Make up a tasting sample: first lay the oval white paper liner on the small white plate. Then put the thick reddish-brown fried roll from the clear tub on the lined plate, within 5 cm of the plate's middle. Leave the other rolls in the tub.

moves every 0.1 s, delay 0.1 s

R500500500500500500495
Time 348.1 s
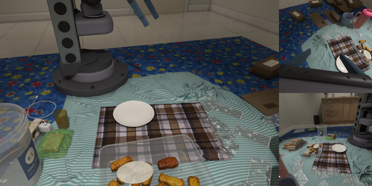C533 R517559495554581480461503408128e427461550

R499502493500500501500
R497506481499500504487
R495511469498501507500
R494515459498500508491
R493517452498499509500
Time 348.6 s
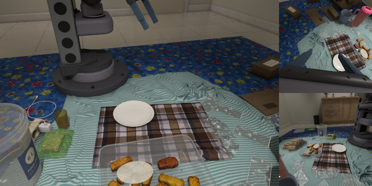C533 R516562486549585478461499408106e433460546

R492517450497499509491
R492516451497498509500
R493516449496497508491
R493516450496497508500
R493516450496496508491
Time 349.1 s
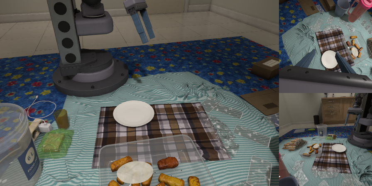C533 R512571459536590476466489407088e449462528

R494516450496495507500
R494516450495494507491
R493516450495494506500
R494516449494494506491
R494516449494494506500
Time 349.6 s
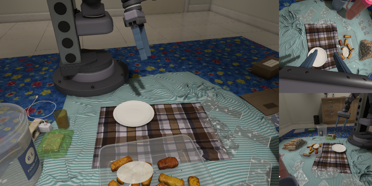C533 R508580432527593473478479405061e458471508

R494515450493493507491
R494514449493493507500
R495515449493493506492
R495515450492493506500
R494515449492493506491
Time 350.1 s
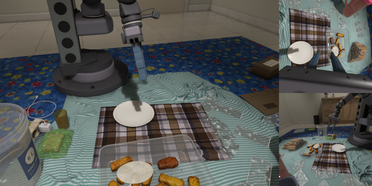C533 R505588404519592466494467406044e462485491

R494514448491492507500
R494514448490492507492
R496513450490493506500
R496513451489494506496
R496511459490495505500
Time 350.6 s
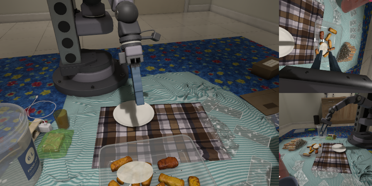C533 R501596377513588455511453412023e465506477

R498507470492496503500
R499503482494498502500
R500501492
hold
R501499500
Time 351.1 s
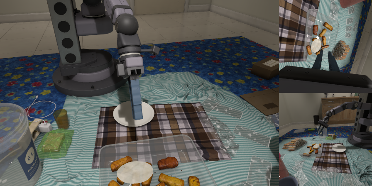C533 R500599366511584447518445418023e465520473

hold
R501501500
R501506500e500506500
R500513501e500513500
R500520501e499520500
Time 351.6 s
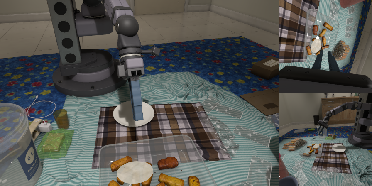C533 R500601366511584446518445418023e465521473

R500524500e500524500
R500528500e500526499
R500528500e500526499
R500524500e500524499
R500522499e500523500
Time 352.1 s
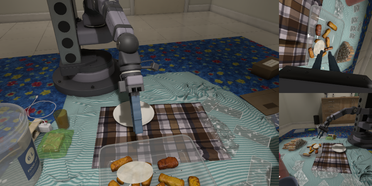C533 R500615366511584446518445418023e465534473

R500522500e500522500
R500522500e500521500
R500518500e500519500
R500519500e500520500
R500522500e500522500
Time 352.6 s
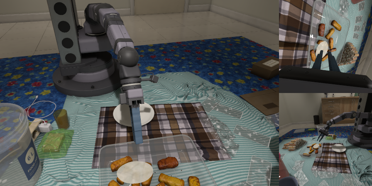C533 R500626366511584446518445418023e465545473

R500522500e500522500
R500521500e500521500
R500518500e499519500
R500514500e499516500
Re499509500
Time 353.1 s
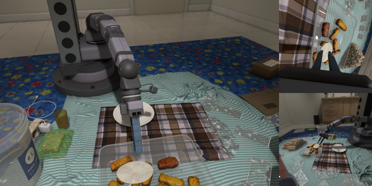C533 R500637366511584446518445418023e465557473

R500501500
hold
hold
hold
hold
hold
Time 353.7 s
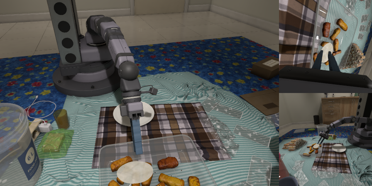C533 R500638366511584446518445418023e465559473

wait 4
R500509501501500500500
R500518502502500500500
R500519501
R501514498
R501511496
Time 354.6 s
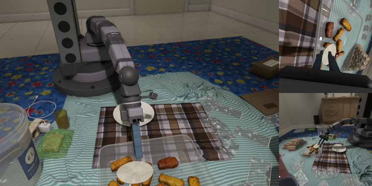C533 R500644366511585448518447417023e465563472

R501509496
R501507495
R502507495498500500500
R501508494497500499500
R502506494497500499500
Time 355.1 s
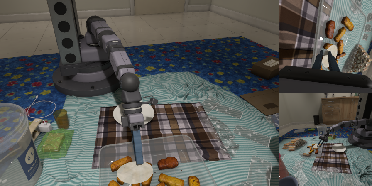C533 R501649364511584446518445418023e466573472

hold
R501501499499500500488
R500499499
R500497498
R500497499
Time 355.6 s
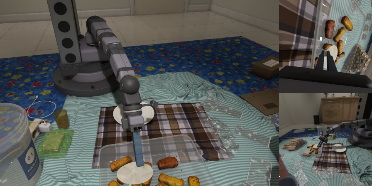C533 R501650363512582445518443420011e466575472

hold
hold
R500501500500500500494
R500500500500500500494
R500500500
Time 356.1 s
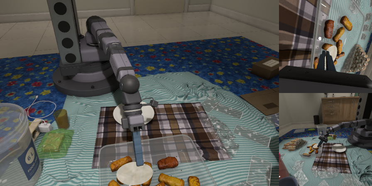C533 R501649362512582444517443420002e466575472

hold
hold
hold
hold
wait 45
R500489500
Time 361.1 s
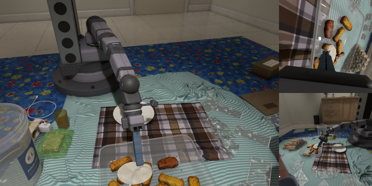C533 R501649362512582444517443420002e466575472

R500476501
R500466502
R500464505500499499500
R501458510498498498500
R500455515497497497500
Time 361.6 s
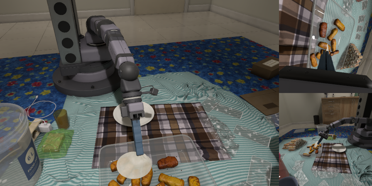C533 R501634364513582444518442420002e465562473

R500461525498496498500
R499471535500496498500
R499484545501495499500
R498495551502495499500
R498502554502496500500
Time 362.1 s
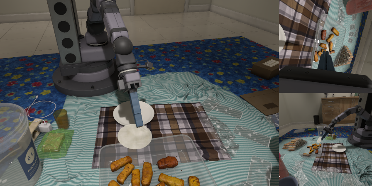C533 R501618381521579443521439424002e461531484

R498506554502496500500
R498509553502496500500
R498512550502496500500
R498515546501496501500
R498518543501496501500
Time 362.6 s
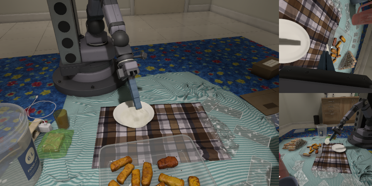C533 R500622409525580446527440424002e458516499

R499520541502496502500
R498522540502496502500
R499523540502496502500
R499523539501496503500
R498521537501496503500
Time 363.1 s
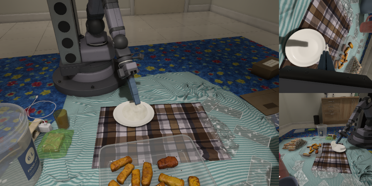C533 R499633430527582449534443425002e458512505

R497520534501496503500
R496520527501497502500
R494520520
R493518515
R494516510
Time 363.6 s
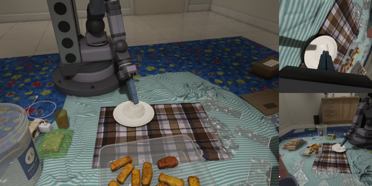C533 R497644445526583451540445427002e462513505

R496516507
R497515506
R498510504
R499504502
hold
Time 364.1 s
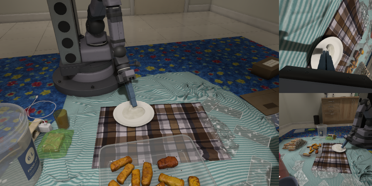C533 R495650449526583451540445427002e465517500

hold
R500500500500500500513
hold
hold
hold
R500500500500500500503
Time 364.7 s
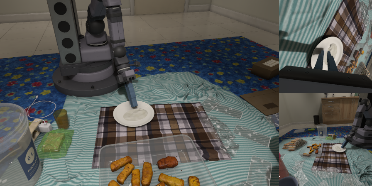C533 R495650449526583451540445427015e465517500

R499492502
R497482504500500500508
R499472499498496501500
R504466489495491502510
R510465478493488504500
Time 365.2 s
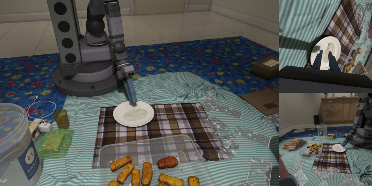C533 R494643449527583451542444428026e462512506

R514468469492486505510
R516477462492485507500
R517486458492485508509
R519493457492486509500
R518496456492486510509
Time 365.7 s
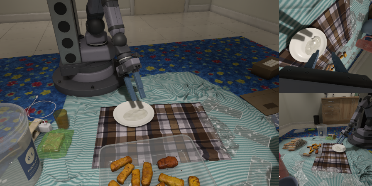C533 R503629430532579447566442453055e459512505

R518497456493486510500
R517497457492487510509
R517496459492488510500
R516497461492488510500
R515498460492489510509
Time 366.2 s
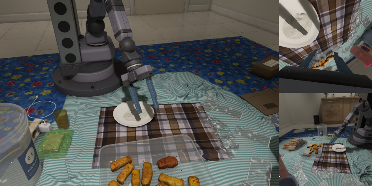C533 R511628409530578445584451476073e463519497

R514500460491489511500
R514503460491489512508
R514506461491489512500
R514510462491489513500
R514513463491490513500
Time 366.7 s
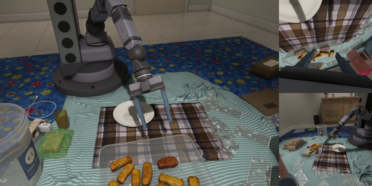C533 R519629388526575439595469502090e469533487

R513517464491491513500
R513520464490491513500
R512520470490493511500
R509517477491495508500
R506511485494497505500
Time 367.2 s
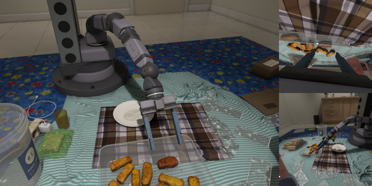C533 R526638370519571432597494522090e476558479

hold
R501500498499499500500
hold
R500500499
hold
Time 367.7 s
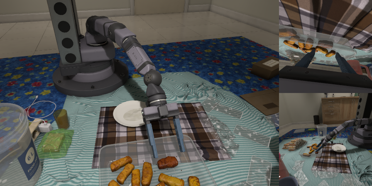C533 R527641366518568429597500525090e477566478

hold
R499509495500499499500
R498518491500498498500
R498523493
R500519497
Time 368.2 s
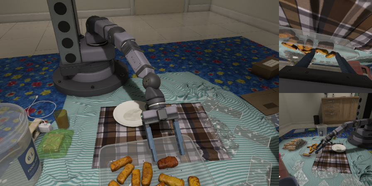C533 R527645364520568429596499526090e476572477

R500516499
R500512499
R500506500
hold
R500500500
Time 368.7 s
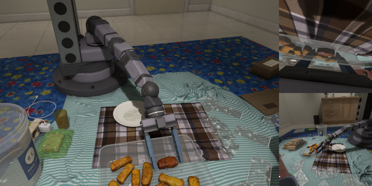C533 R527652363521567429596498527090e475583477

R500501500500500500497
hold
R500500500500500500497
hold
R500500500500500500497
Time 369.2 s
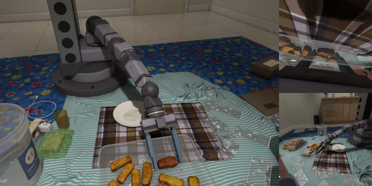C533 R527653363521567429596498527084e475583477

hold
R500500500500500500497
hold
R500500500500500500497
hold
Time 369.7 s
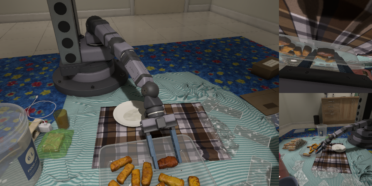C533 R527653363521568429596498527078e475583477

R500500500500500500497
hold
R500500500500500500497
hold
R500500500500500500497
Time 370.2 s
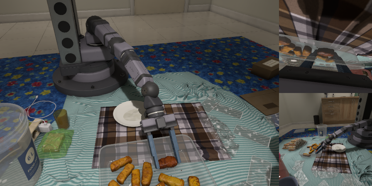C533 R527653363521568429596498527070e475583477

hold
hold
R500488499
R500476500
R499466503500499500500
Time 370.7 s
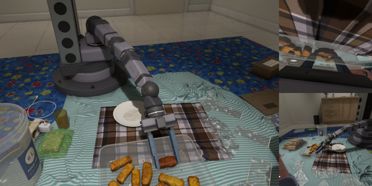C533 R527651363521568429596498527067e476581477

R497465509501497500500
R494464516502495499500
R491468524503495499500
R486479534504495500500
R482493543505495501500
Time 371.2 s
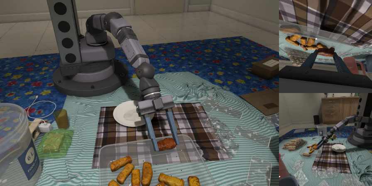C533 R524633369526569432595496532067e473552479

R480501549505495501500
R480503550505496501500
R480504550505496501500
R479506550504497501500
R480508548503497502497
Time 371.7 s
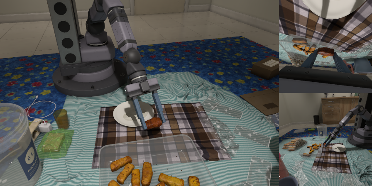C533 R514630394531574440592495540067e466529488

R481511547503498502496
R482513545502498502500
R482515544502498503500
R482516542502497503500
R482516540502497503500
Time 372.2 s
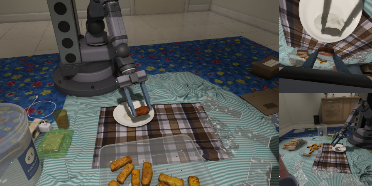C533 R504636418531577444590496544064e462518497

R485517532502498503500
R490519522
R494520513501500502500
R497519506
R500512501
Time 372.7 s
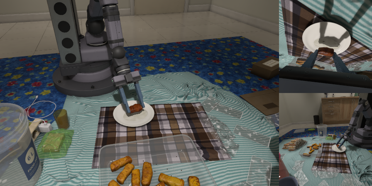C533 R497645433529579446589499546064e462518497

R500505500
hold
hold
R500503501
R500507502
R500508502
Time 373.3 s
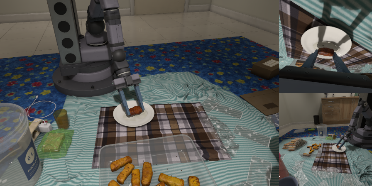C533 R497649434529580447589499546064e464521495

R501507501500500500520
R501505501
hold
hold
hold
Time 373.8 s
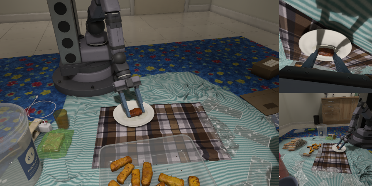C533 R497652434529580447589499546064e465523494

hold
hold
hold
R500498500
R499490500
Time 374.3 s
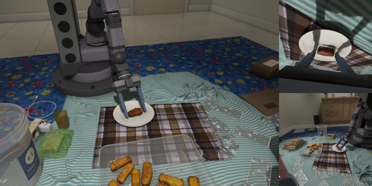C533 R497652434529580447589499546084e465523494

R499480501500500500504
R499472502
R499468503500500500507
R497464505
R496463506500500500504
